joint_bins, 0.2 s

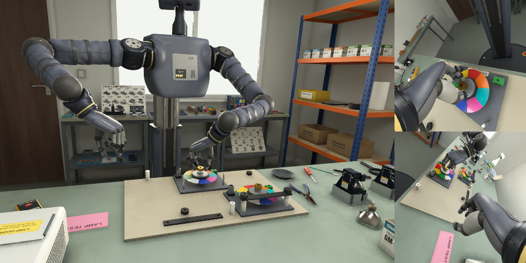R joints 51 88 -71 106 120 -52 -70, 401 -375 188, 0 0 -100, 34 94 0, 14, tips 15 27 124, 15 68 125, 6 44 74, -10 40 66, -21 39 60. L joints 52 14 -79 84 90 -79 -80, 372 -44 78, 0 1 -100, 80 60 1, 24, tips 17 -27 124, 24 -64 126, 6 -67 126, -9 -40 62, -21 -40 55. Torso joints 777. Base. Camera 1148 -489 444, -85 47 -24, 47 88 3

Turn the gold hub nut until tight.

128 128 128 128 128 128 128 37 128 128 128 128 128 128 128 128 128 128 128 128 128 128 128 112 152 136 166 89 172 219 66 128 128 128 128 128 128 128 128 128 128 128 128 128 128 128 128 128 128 128
